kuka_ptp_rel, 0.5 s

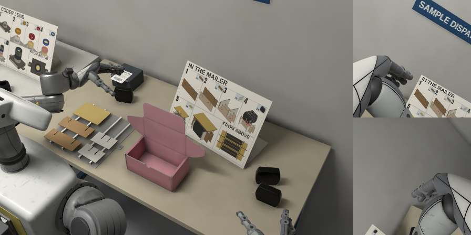R joints -32 32 60 122 -88 50 -119, 354 -541 339, 81 57 -12, 55 -82 -15, 104, tips 9 -10 133, 25 112 135, 7 113 135, -11 113 131. L joints 29 62 -37 136 11 -48 130, 606 155 341, 40 -83 -40, -92 -39 -11, 104, tips 9 10 133, 25 -112 135, 6 -113 135, -11 -113 131. Torso joints 798. Base. Camera -267 -675 1257, 61 40 -68, 53 -85 -1

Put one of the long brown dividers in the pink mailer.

R: PTP_REL {A1 0.01, A2 -0.28, A3 -0.13, A4 -0.04, A5 0.05, A6 -0.03, A7 -0.37}
L: PTP_REL {A1 10.88, A2 12.00, A3 -2.25, A4 -1.97, A5 31.13, A6 -5.55, A7 -42.97}
SET_torso({t1 1.9})
